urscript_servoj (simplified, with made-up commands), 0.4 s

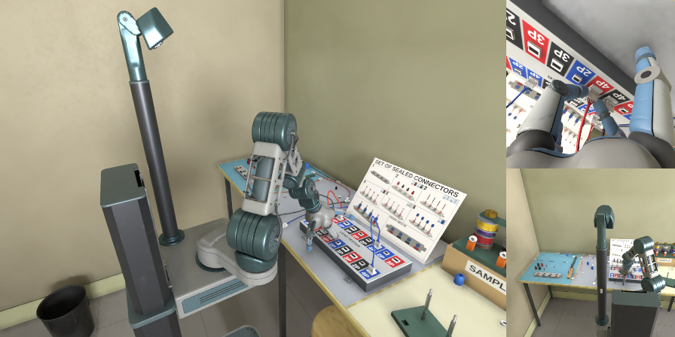R joints 71 -106 22 133 19 0 -49, 495 -24 69, 52 -3 -86, 17 98 6, 19, tips 0 -18 157, 103 0 153, 0 20 156, -98 0 156. Torso joints 592. Base. Camera -129 -678 731, 39 83 -40, 89 -45 -5
servoj([1.2430, -1.8472, 0.3756, 2.3189, 0.3247, 0.0043, -0.8581])
rq_move(225)
set_thumb([0.000, -0.018, 0.157])
set_index([0.103, 0.000, 0.153])
set_middle([0.000, 0.020, 0.156])
set_ring([-0.098, 0.000, 0.156])
set_torso([0.592])
set_base([0.000, 0.000, 0.0000])

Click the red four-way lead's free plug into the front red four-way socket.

servoj([1.2392, -1.8499, 0.3453, 2.3294, 0.3186, 0.0527, -0.8611])
rq_move(222)
set_index([0.104, 0.000, 0.153])
set_middle([0.000, 0.021, 0.157])
set_ring([-0.098, 0.000, 0.155])
set_base([0.000, 0.000, -0.0003])
